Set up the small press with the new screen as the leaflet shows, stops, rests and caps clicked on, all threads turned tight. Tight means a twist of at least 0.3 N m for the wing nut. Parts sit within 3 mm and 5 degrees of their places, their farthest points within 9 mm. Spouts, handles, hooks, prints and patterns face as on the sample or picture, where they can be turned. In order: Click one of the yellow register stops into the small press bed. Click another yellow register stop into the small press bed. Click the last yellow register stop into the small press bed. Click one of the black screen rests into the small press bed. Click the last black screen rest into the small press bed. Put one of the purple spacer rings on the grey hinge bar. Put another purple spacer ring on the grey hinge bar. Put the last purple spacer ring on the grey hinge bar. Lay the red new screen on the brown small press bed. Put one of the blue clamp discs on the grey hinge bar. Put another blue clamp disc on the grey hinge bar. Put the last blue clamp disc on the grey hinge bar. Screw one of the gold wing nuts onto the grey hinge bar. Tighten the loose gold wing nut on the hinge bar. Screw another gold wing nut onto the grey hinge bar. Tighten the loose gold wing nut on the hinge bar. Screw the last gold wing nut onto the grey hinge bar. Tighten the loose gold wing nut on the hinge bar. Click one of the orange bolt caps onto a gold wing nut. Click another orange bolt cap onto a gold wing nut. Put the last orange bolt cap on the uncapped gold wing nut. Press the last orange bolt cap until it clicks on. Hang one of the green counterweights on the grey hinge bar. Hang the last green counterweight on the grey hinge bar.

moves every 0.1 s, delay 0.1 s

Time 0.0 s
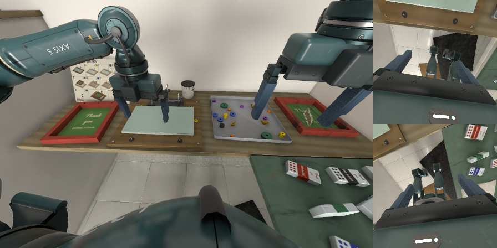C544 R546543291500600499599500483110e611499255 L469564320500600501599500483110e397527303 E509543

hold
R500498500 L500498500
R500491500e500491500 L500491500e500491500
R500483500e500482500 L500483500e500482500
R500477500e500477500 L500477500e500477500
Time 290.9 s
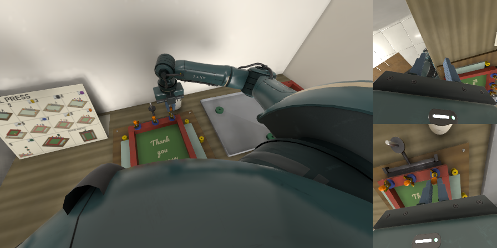C553 R480608348497599510595500531014e556562335 L385586247500600500525500597045e374538173 E469553

hold
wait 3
R500508499
R500515499
R500518500
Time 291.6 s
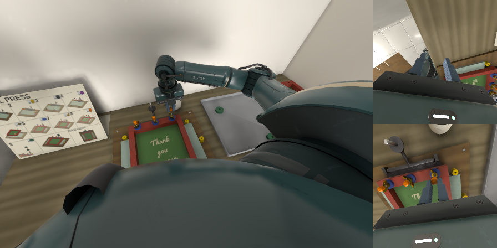C553 R480612347497599510595500531014e556564334 L385586247500600500525500597045e374538173 E469553

R499517500
R500517499
R500515500
R500513500
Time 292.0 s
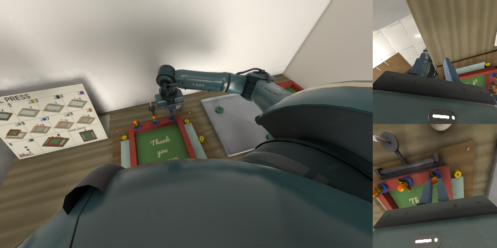C553 R479617348496599511595500531014e556566334 L385586247500600500525500597045e374538173 E469553

R501517500
R501518500
hold
hold
R501512499
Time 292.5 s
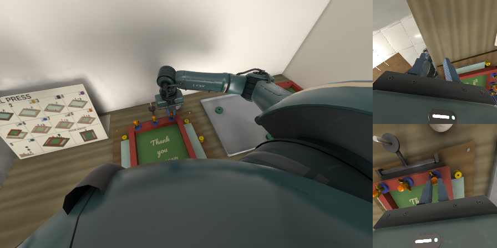C553 R479617348496599512595500531014e556566334 L385586248500600500525500597045e374538174 E469553

R501507499
R501503499
R500500499
R500499499
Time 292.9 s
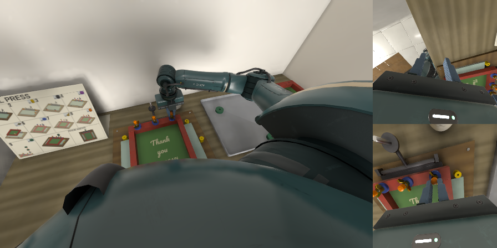C553 R480617347497599510595500531014e556565334 L385586247500600500525500597045e374538173 E469553

hold
hold
R500490499
R500481499
R500479500
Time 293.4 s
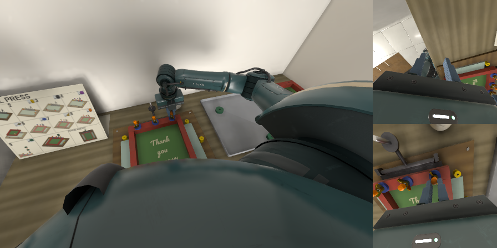C553 R480614347497599510595500531014e556564334 L385586247500600500525500597045e374538173 E469553

R500483501
R500490501
hold
hold
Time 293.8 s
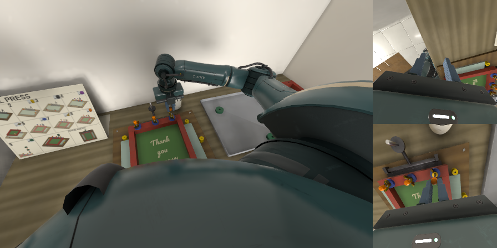C553 R480609347497599510595500531014e556562335 L385586247500600500525500597045e374538173 E469553

hold
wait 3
R500508501
R500516501
R500519501
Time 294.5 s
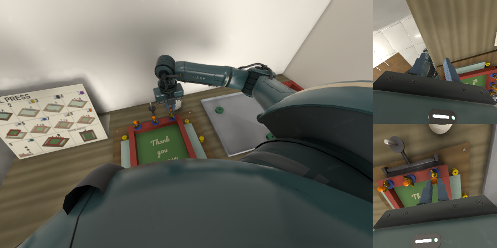C553 R480612348497599510595500531014e556563334 L385586247500600500525500597045e374538173 E469553

R500517501
R500516500
R500516500
R500516501
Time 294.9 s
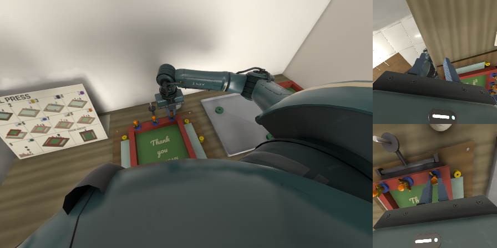C553 R480617348497599510595500531014e556566334 L385586247500600500525500597045e374538173 E469553

R501518501
hold
R501518500
hold
hold
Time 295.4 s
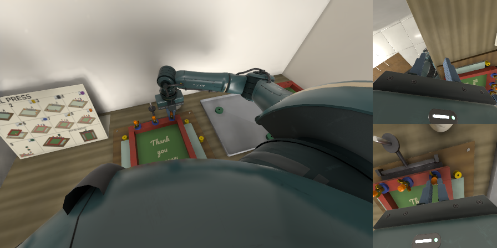C553 R479618349496599512595500531014e556566334 L385586248500600500525500597045e374538174 E469553

R501513500
R501508500
R500504500
R500501500
R500500500
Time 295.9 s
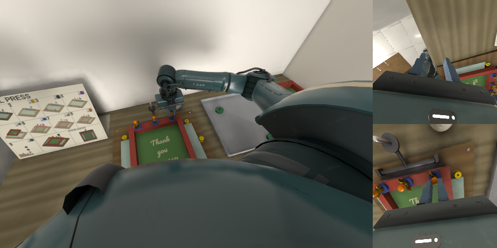C553 R480617348497599510595500531014e556565334 L385586247500600500525500597045e374538173 E469553

hold
hold
R500491500
R500481500
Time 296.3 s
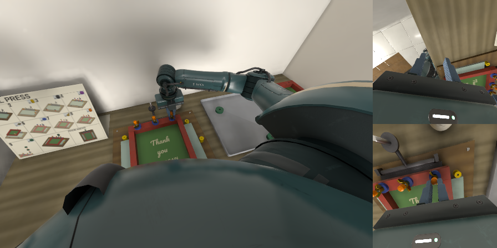C553 R480616348497599510595500531014e556565334 L385586247500600500525500597045e374538173 E469553

R500478501
R500484500
R500491500
R500497500
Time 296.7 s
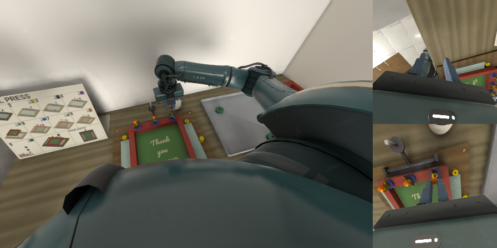C553 R480609348497599510595500531014e556562335 L385586247500600500525500597045e374538173 E469553

hold
hold
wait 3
R500508500
R500515500
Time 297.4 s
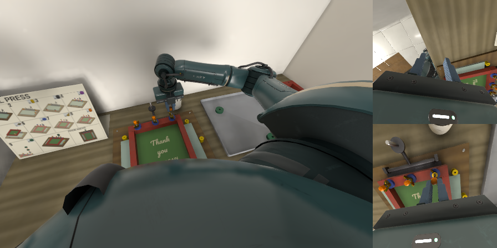C553 R480609348497599510595500531014e556562335 L385586247500600500525500597045e374538173 E469553

R500518500
R500518501
R500517500
R500516500
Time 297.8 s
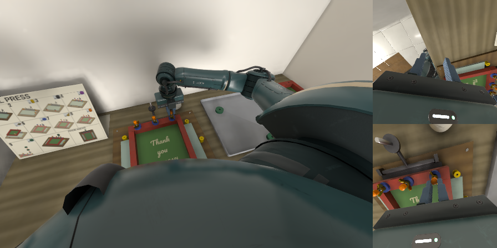C553 R480616348497599510595500531014e556565334 L385586247500600500525500597045e374538173 E469553

R500518501
R500518501
R500518501
hold
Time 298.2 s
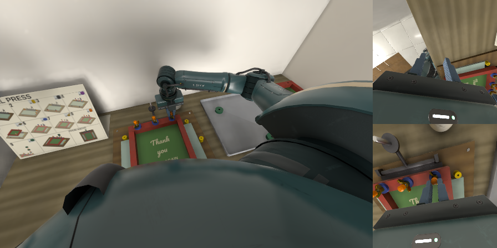C553 R479618349496599512595500531014e556566335 L385586248500600500525500597045e374538174 E469553

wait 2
R500513501
R500508500
R500504500
R500502500
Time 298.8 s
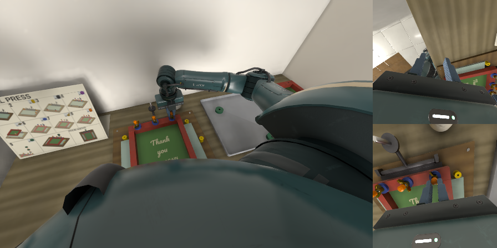C553 R479617348496599511595500531014e556565334 L385586247500600500525500597045e374538174 E469553

R500501500
hold
hold
R500491500
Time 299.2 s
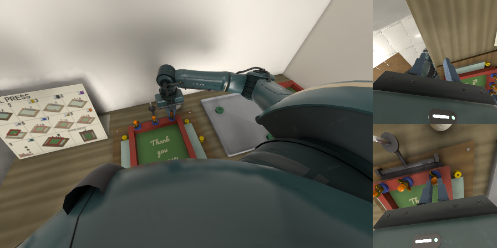C553 R480617348497599510595500531014e556565334 L385586247500600500525500597045e374538173 E469553

R500482500
R500479501
R500483501
R500490501
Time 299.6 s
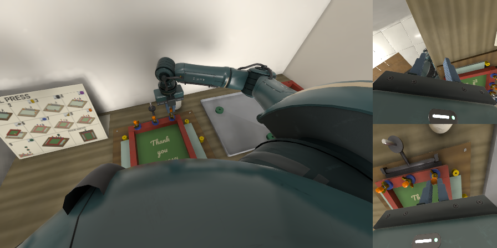C553 R480610348497599510595500531014e556562335 L385586247500600500525500597045e374538173 E469553

hold
hold
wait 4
R500507499503500501500
R500515499506500502500
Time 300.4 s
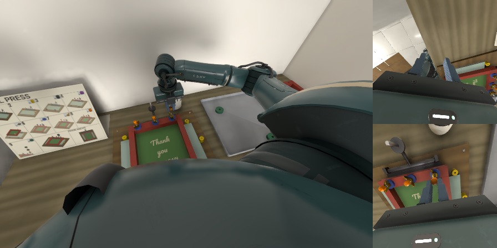C553 R480609348497599510595500531014e557562335 L385586247500600500525500597045e374538173 E469553

R500518499506500502500
R500517500504500501500
R500517500
R500516500
